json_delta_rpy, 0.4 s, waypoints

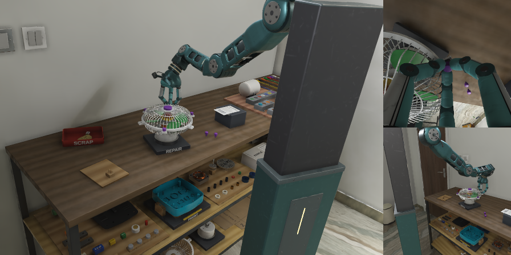R 587 152 964, 1 1 -100, 14 -99 0, 8, tips 0 -12 152, 12 7 152, -10 6 151. Base. Camera -718 627 1530, 82 -37 -44, -38 -92 7

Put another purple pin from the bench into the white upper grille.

{"arm": {"position": {"x": -1.1, "y": -1.0, "z": -16.7}, "rotation": {"roll": -0.1, "pitch": 0.3, "yaw": 0.0}, "grip": 0.05, "thumb": {"thumb_x": 1.0, "thumb_y": 20.0, "thumb_z": -12.0}, "index": {"index_x": -24.0, "index_y": -15.0, "index_z": -18.0}, "middle": {"middle_x": 23.1, "middle_y": -13.0, "middle_z": -17.3}}, "base": {"forward": -0.1, "left": 0.0, "turn_left": 0.0}}
